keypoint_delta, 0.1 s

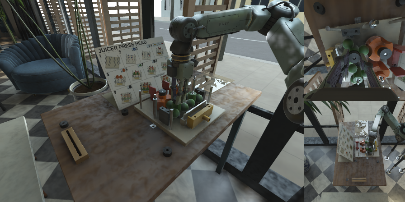R 96 309 506, 0 100 0, -55 0 84, 29. Base. Camera 422, -1 54 84, 100 1 0

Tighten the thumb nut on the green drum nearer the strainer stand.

R500499501496500507506500491
